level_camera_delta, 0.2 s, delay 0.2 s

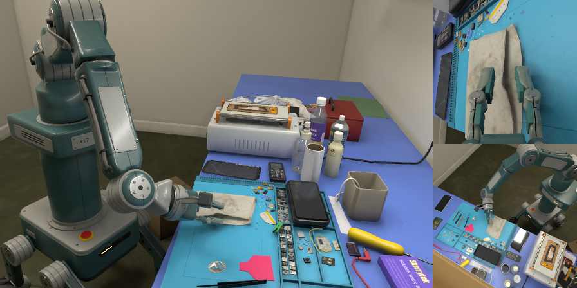R 18 443 598, 79 48 37, -6 67 -74, 21. Base. Camera 474, 2 43 90, 100 -4 0

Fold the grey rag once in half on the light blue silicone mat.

R494476478481500502500 B500500500
